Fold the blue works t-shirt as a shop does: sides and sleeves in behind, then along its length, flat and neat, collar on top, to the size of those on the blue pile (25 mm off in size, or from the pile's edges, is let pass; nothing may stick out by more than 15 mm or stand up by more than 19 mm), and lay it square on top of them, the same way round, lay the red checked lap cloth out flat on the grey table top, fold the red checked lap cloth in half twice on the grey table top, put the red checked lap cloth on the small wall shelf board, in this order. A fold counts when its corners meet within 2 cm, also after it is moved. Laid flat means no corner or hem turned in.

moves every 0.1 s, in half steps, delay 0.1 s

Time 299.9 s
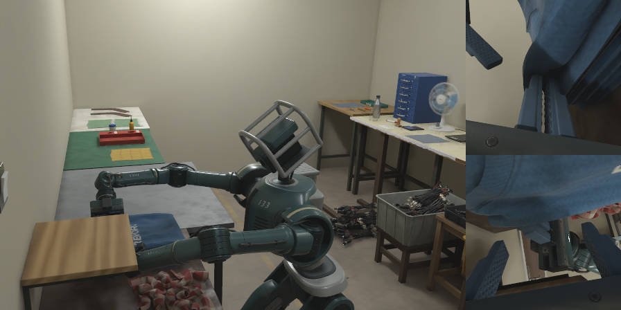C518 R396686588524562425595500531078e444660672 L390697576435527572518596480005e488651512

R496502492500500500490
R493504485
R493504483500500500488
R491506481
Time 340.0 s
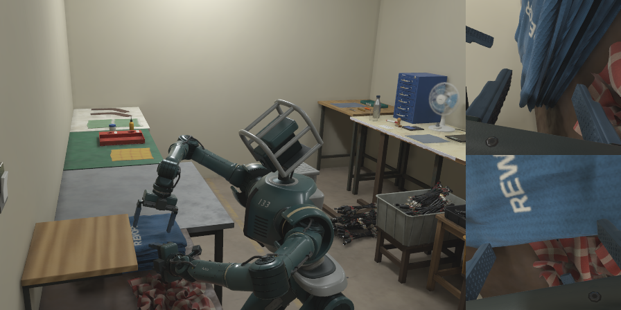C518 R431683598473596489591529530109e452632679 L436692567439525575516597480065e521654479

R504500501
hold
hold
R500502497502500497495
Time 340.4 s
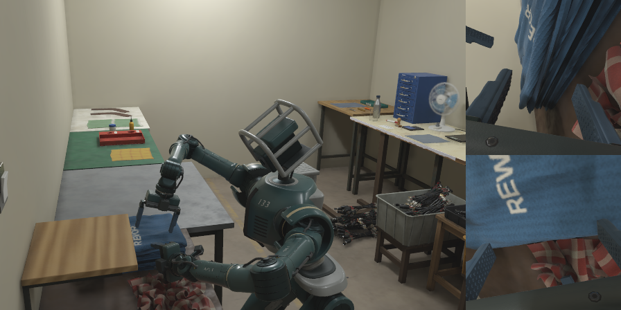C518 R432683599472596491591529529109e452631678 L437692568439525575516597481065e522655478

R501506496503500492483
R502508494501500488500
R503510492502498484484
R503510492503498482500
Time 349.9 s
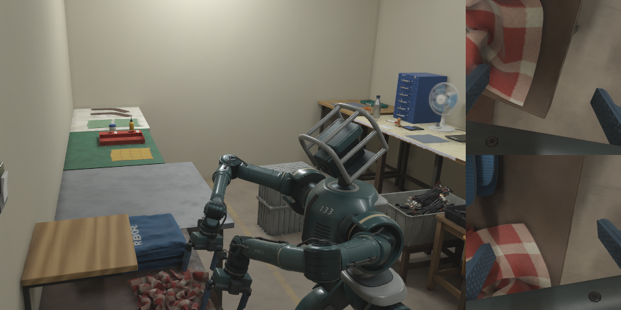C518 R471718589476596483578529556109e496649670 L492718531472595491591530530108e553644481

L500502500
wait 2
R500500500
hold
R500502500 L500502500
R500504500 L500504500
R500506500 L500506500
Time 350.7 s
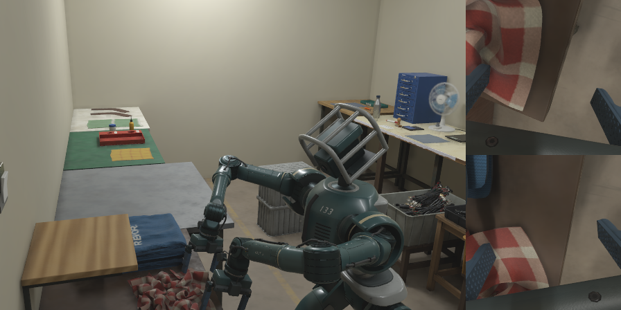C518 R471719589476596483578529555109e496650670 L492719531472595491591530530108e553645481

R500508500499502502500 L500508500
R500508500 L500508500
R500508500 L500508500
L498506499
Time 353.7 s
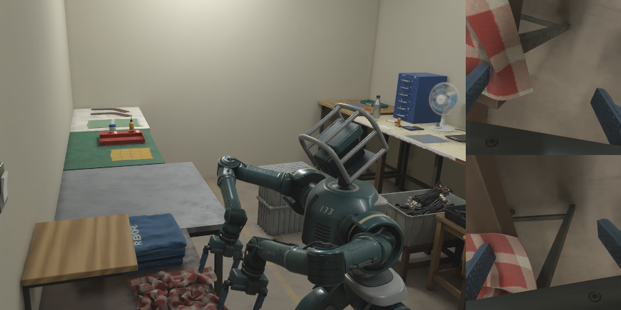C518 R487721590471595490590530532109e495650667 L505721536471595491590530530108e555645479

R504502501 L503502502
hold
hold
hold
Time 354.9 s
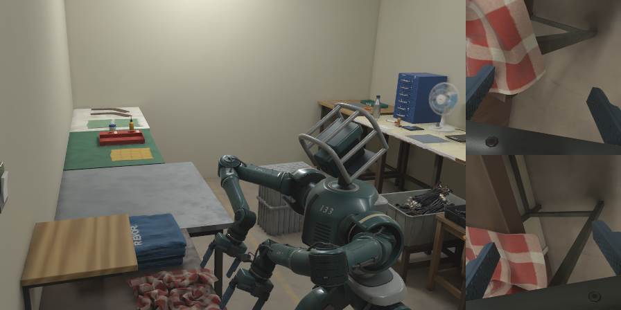C518 R485720591452586484582551527099e496650669 L503720534452586485582550527099e556645478

R485504494491500526500 L485504497491500526500
R485504497493500527493 L485502497493500527493
R488500496493500527500 L486500495493500527500
R488496496491500526492 L487496498490500527492e485512507
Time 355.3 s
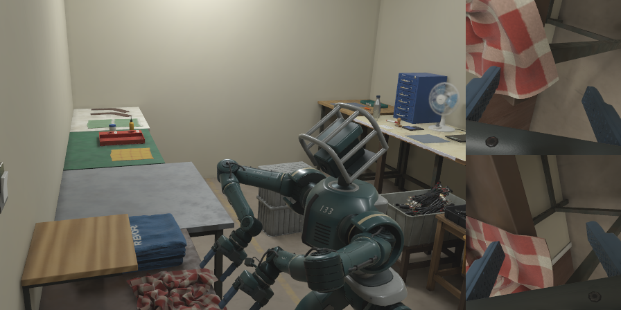C518 R482721590435574480570568523088e495654668 L500721533436574480570567523088e554648479

R486492495491500526500 L487492498490500527500e484510513
R488492496491500526492 L487490498491500526492
R489492495491500526500e494508484 L488492496493500524500
R493494493491500523488e492448438 L491492496494502523487
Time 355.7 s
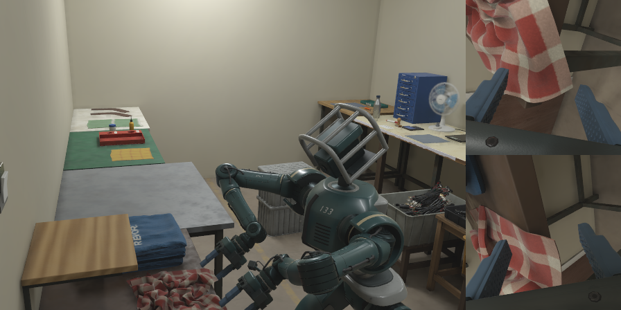C518 R479720589423558475555581518072e494658666 L497720532423558475556581518072e551652481

R491490496494500518500e496414426 L490490497494502518500
R486482500497500510483e505434455 L491486496496500512482
R489484502499502504500 L491484499
R496486499499502502489 L496484499499500502489
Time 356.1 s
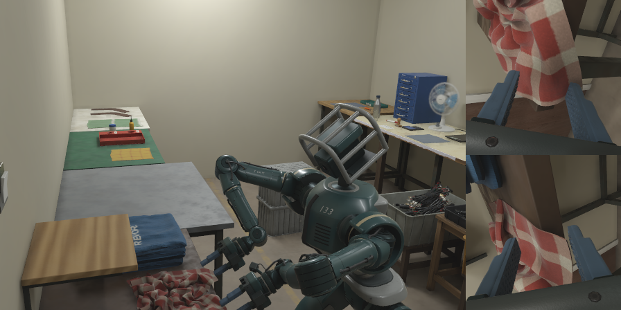C518 R476716589416547473545588515047e493645655 L495717531416548473546588514045e550653482

R501488498500500500500 L500488500500500500500
R502490501 L503490500
R502494501
hold
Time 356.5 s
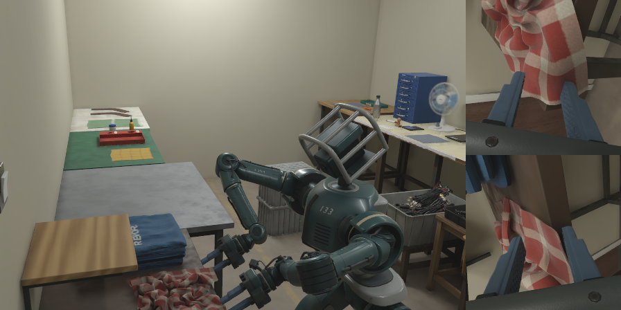C518 R477714589416547473545588515041e494644656 L495714531416548473546588514039e550652481

hold
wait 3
R502504501500500500492 L506500502
R504508501500500500484 L510500503500500500504
R504510501 L517498507
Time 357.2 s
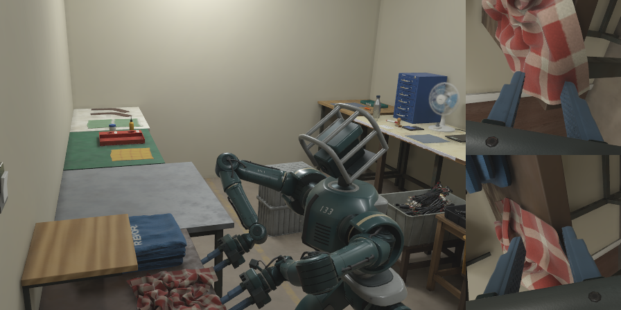C518 R477714589416547473545588515039e494644656 L496714531416548473546588514039e550652481

R504508501500500500486 L521498508502498501505
R503508502e499498492 L523500506
R503508502500500500493e500494486 L518504506499500502513
R504508501e500492483 L512514504
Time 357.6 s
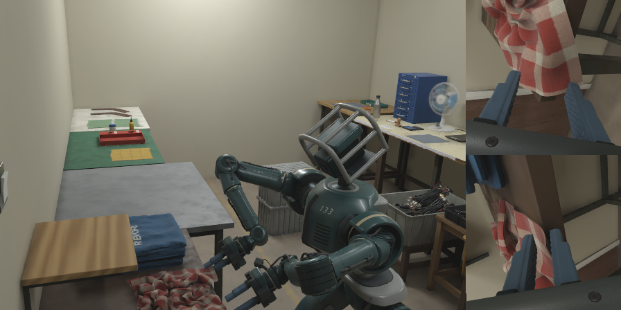C518 R478717589416547473545588515016e493645654 L500714533416548473545588515048e550653482

R504508501500500500491e500492483 L506522502500500500518
R504506501e500490486 L502526501
R505512503e501494488 L500526500500500500509
R505518503e500500490 L493524500
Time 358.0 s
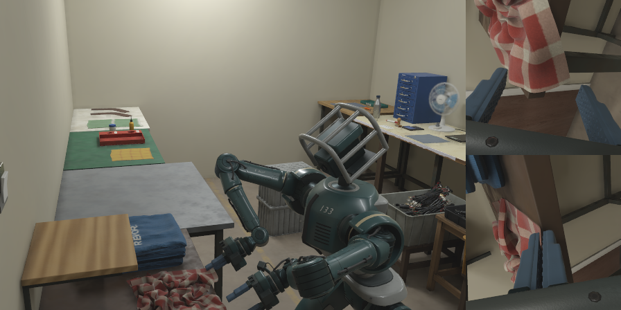C518 R478716589415545473543589514002e493642651 L502718533416547473545588515075e548656483

L487520498
L484520498
L487522498e501522498
L491518499e506528495
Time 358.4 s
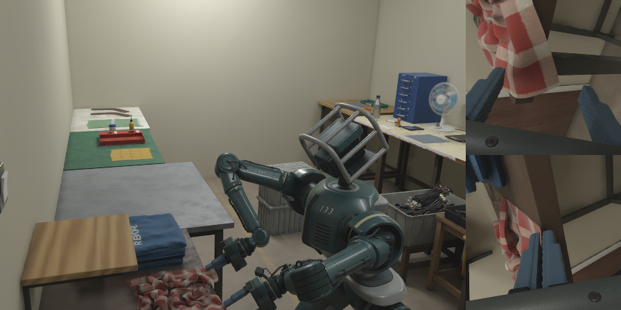C518 R478716589415544473542590514002e494642649 L500723533416547473544588515079e547659484

L496512499e507524493
L497506500
hold
hold
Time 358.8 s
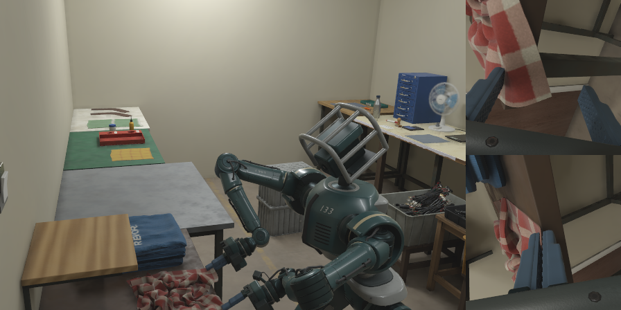C518 R478716589415544473542590514002e493642649 L499726533416547473545588515079e548664483

hold
hold
hold
hold
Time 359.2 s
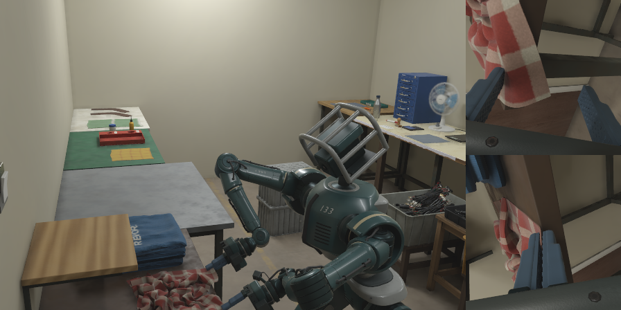C518 R478716589415544473542590514002e493642649 L499726533416547473545588515079e548664483

hold
R505514503504500491500
R507512505504500488500
R508506503505500486500
R509502504506500485500
R503492500503500490500
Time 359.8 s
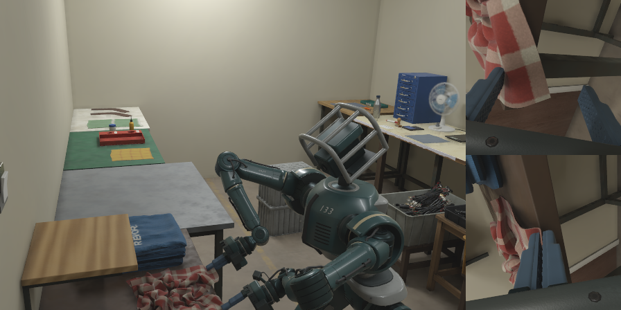C518 R479717589417549474547587516002e494640651 L498726533416547473545588515079e548664483

R502492501500498493500
R502496501501500496500
R500500500501500498500
hold
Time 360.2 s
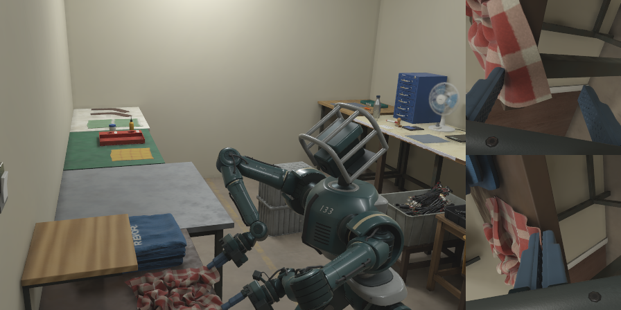C518 R480716590420555474552584517002e495638653 L498726533416547473545588515079e548664483

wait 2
R500500500
hold
L500500500500500500505
L498498499
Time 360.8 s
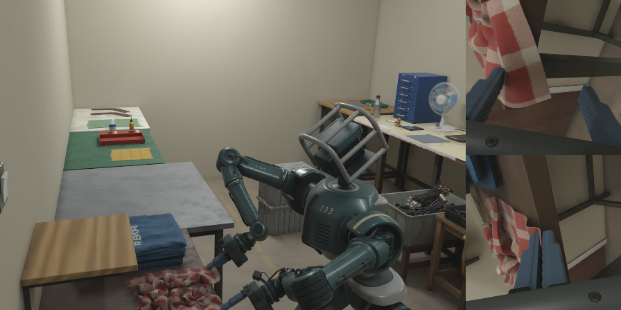C518 R480716590420555474552584517002e495638653 L498726533416547473545588515080e548664483

L496494499500500500513
L496488499
L493484500500500500509
L488486499
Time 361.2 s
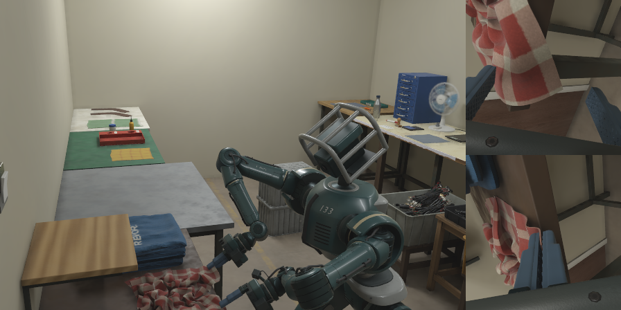C518 R480716590420555474552584517002e495638653 L498724533416547473545588515101e548663482

L485490497
L483492496
L482492497500500500503
L481494499
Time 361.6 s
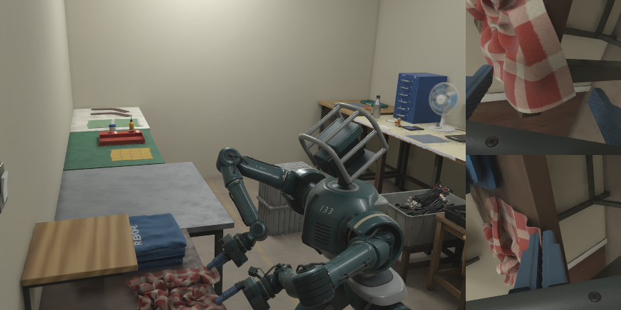C518 R480716590420555474552584517002e495638653 L494722532416547473545588515104e549661482

L482494497
L484492498
L488490496500500500492
L495490497
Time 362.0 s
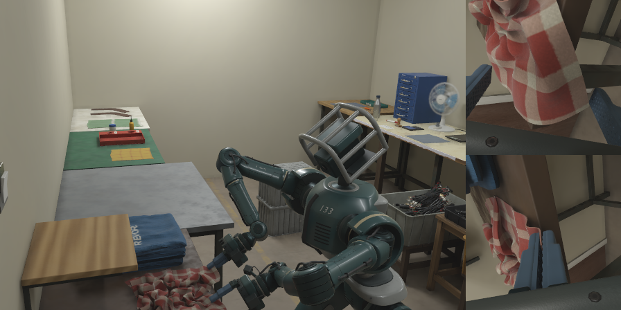C518 R480716590420555474552584517002e495638653 L491720532416547473545588515104e549659482

L503490500500500500483
L511490505e498488503
L515492506500500500484
L517494504
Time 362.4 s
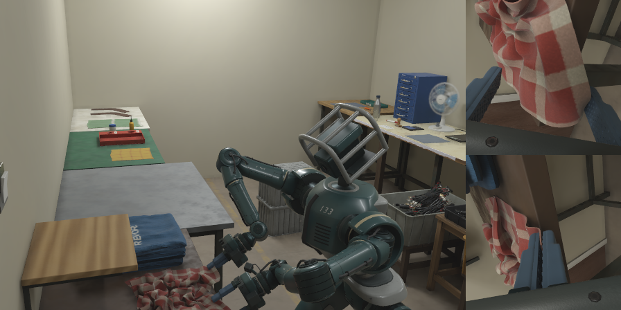C518 R480716590420555474552584517002e495638653 L492718532416547473545588515077e549657482

L515492503500498500482
L515494506
L515494506500500500482
L512494504
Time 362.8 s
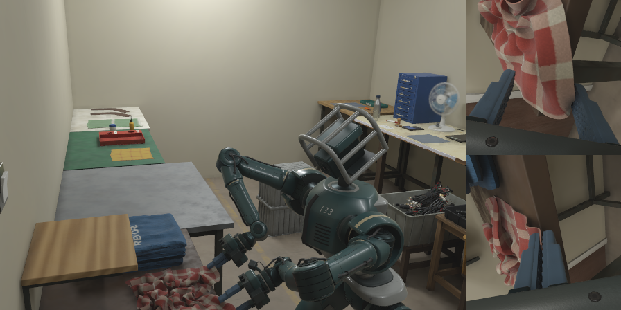C518 R480716590420555474552584517002e495638653 L495717533416547472545588515055e549657482

L509492501500500500489
L506494502
L506496502
hold
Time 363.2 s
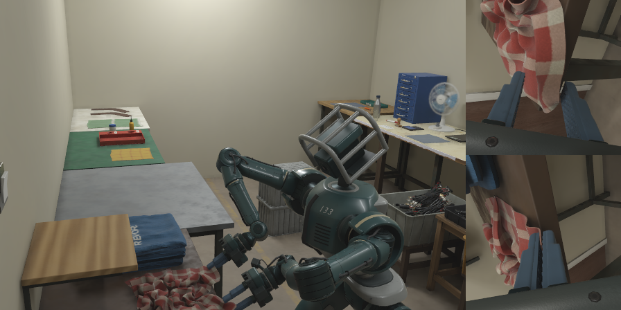C518 R480716590420555474552584517002e495638653 L497715534416547473545588515039e549657482

hold
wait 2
L502502501500500500495
L504504501
L507504500500500500495
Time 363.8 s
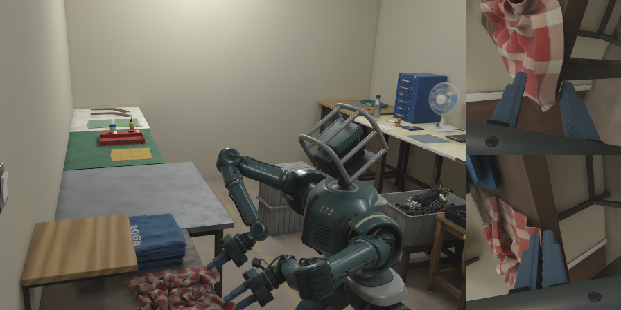C518 R480716590420555474552584517002e495638653 L498715534416547473545588515034e549657482

L507504500
L506504502500500500497
L506504502
L506504502500500500496
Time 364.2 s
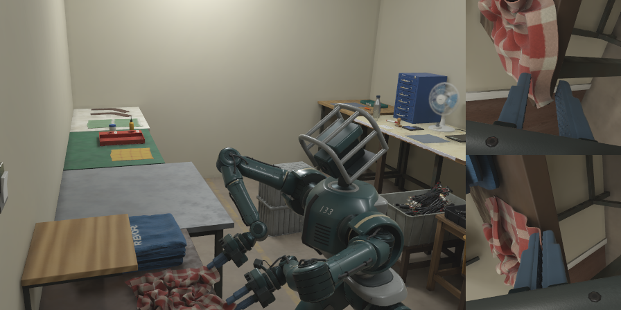C518 R480716590420555474552584517002e495638653 L499716534416547473545588515027e549658482

L506504502
L506504502500500500497
L506504502
L504502501
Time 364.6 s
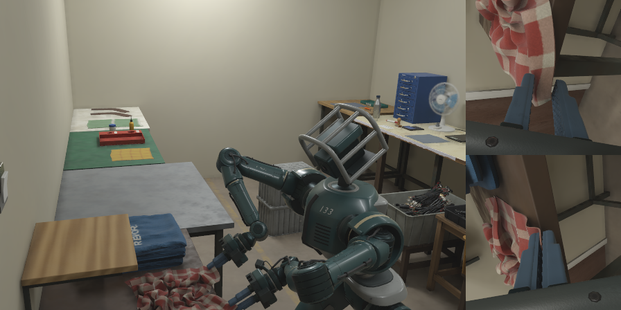C518 R480716590420555474552584517002e495638653 L501717535416547472545588515021e548659482

hold
hold
L500500500
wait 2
L502500501500502500497
L502502501500502500495
L504502501500500500500
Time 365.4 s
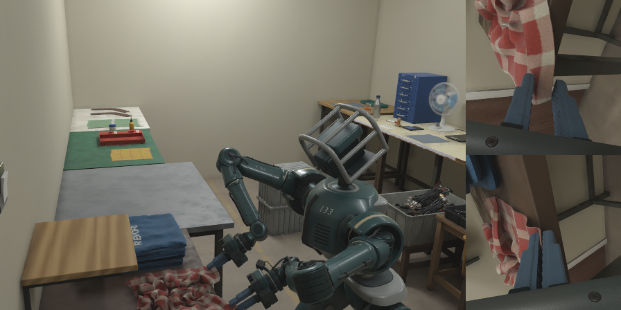C518 R480716590420555474552584517002e495638653 L501717535416547473545588515017e549659482

L504502501500500500497
L506500502500500500500
L506500502500500500497
L506502502
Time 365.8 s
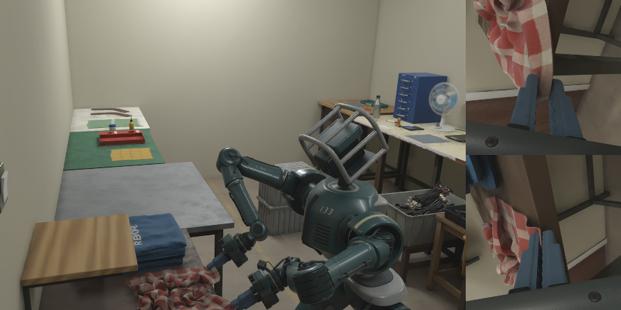C518 R480716590420555474552584517002e495638653 L502717535416547473545588514013e548659482

L504502501500500500497
L504500501
L504500501500500500504
hold
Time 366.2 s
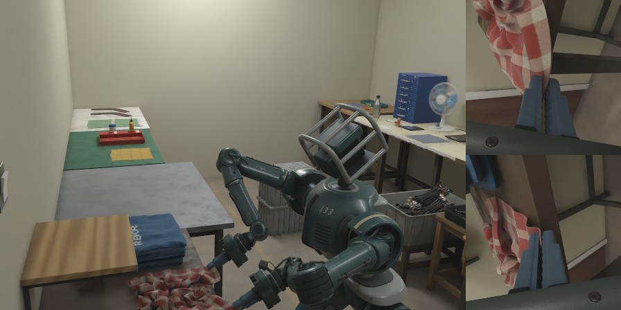C518 R480716590420555474552584517002e495638653 L503718535416547473545588514005e548660482

hold
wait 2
L500502500
L502504501500500500491
L502504501
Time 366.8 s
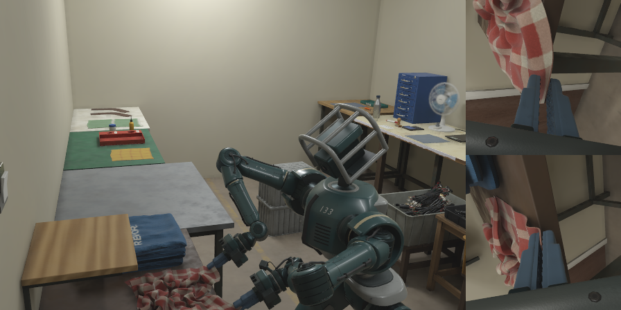C518 R480716590420555474552584517002e495638653 L504718536416547473545588515007e548660482

L502504501
hold
hold
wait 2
R498490499501500498500 L498490496500500497500e503484500
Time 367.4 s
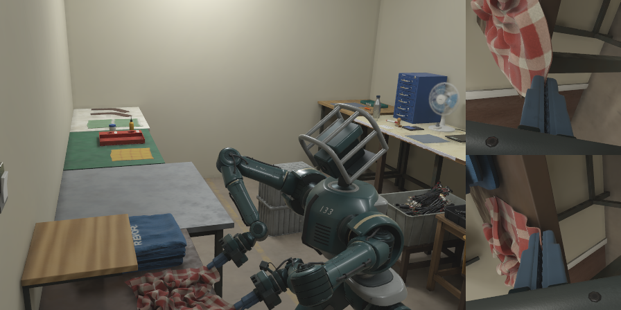C518 R480716590420555474552584517002e495638653 L504719536416547473545588515002e548661483

R498478499 L493476493502500494500
R497466498502500494500e511480525 L491462489504500488500
R493456495503500492500e512484538 L489452485504500483500
R492450494503500492500 L484446484504500483500
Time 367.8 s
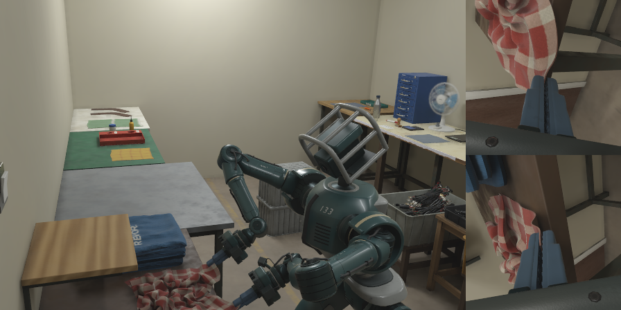C518 R479712589421556475554583518002e497635656 L503714534418552474549586516002e551655480

R492450494503500492500 L486444482504498483500
R492452494501500491500 L489448475505498486500
R492452494503502490500 L492450470503500490500
R492452494504502491500 L494450467503500490500
